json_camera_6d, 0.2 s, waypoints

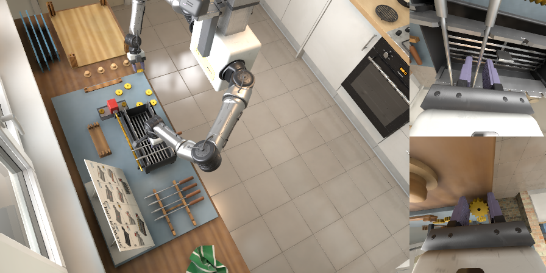R -400 -414 2001, 7 79 61, 88 -34 34, 38. L -253 30 1637, -16 46 87, -46 -82 35, 24. Base. Camera 2454, 16 -46 -87
{"right": {"position": [-0.400, -0.414, 2.001], "rotation": [-0.478, -0.505, 0.719, 0.876, -0.342, 0.341], "gripper": 0.038}, "left": {"position": [-0.253, 0.030, 1.637], "rotation": [-0.875, 0.345, -0.340, -0.459, -0.815, 0.353], "gripper": 0.024}, "base": [0.000, 0.000, 0.000]}

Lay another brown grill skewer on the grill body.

{"right": {"position": [-0.396, -0.413, 1.991], "rotation": [-0.481, -0.558, 0.676, 0.876, -0.343, 0.340], "gripper": 0.028}, "left": {"position": [-0.250, 0.020, 1.620], "rotation": [-0.874, 0.345, -0.342, -0.459, -0.816, 0.351], "gripper": 0.024}, "base": [0.000, 0.000, 0.000]}
